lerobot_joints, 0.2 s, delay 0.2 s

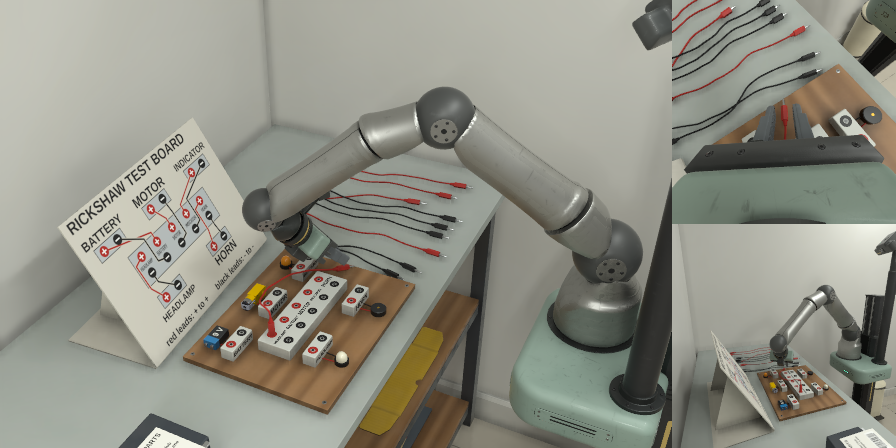R joints -20 44 1 84 -27 88 -30, 526 77 60, -34 -60 -73, -87 49 0, 24. Torso joints 440. Camera -100 1265 1048, 39 -73 -56, -89 -46 -2
{"j1.pos": -20.1, "j2.pos": 44.4, "j3.pos": 0.8, "j4.pos": 83.8, "j5.pos": -26.7, "j6.pos": 88.0, "j7.pos": -29.8, "grip.pos": 22, "t1.pos": 440.0}

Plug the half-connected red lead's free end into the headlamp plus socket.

{"j1.pos": -18.8, "j2.pos": 43.4, "j3.pos": 1.7, "j4.pos": 88.5, "j5.pos": -26.9, "j6.pos": 80.2, "j7.pos": -30.2, "grip.pos": 22, "t1.pos": 440.0}
